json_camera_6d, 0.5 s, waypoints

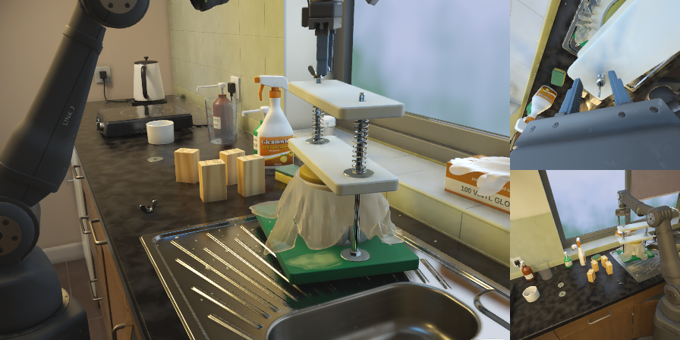R 138 -204 968, 1 95 30, -29 29 -91, 48. Camera 437, -2 -95 -30
{"arm": {"position": [0.138, -0.204, 0.968], "rotation": [0.957, 0.075, -0.281, -0.290, 0.294, -0.911], "gripper": 0.048}}

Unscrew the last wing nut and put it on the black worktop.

{"arm": {"position": [0.125, -0.195, 0.966], "rotation": [0.957, 0.072, -0.280, -0.288, 0.294, -0.911], "gripper": 0.014}}
